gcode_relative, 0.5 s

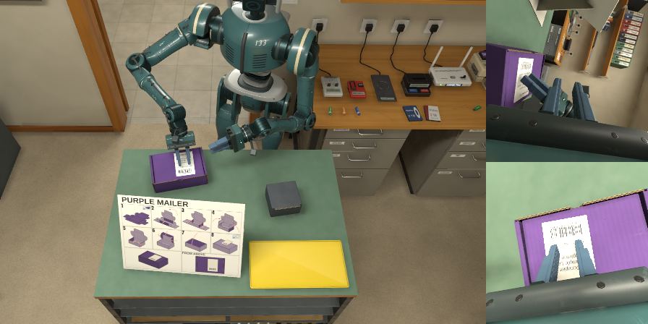R 528 -98 965, 40 28 -87, 57 -82 0, 26. L 495 19 1074, 71 -68 -15, 11 -11 99, 19. Base. Camera 1327 443 2269, -55 -20 -81, -37 93 2

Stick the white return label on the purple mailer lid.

T1 G91 G1 X13.3 Y9.1 Z5.1
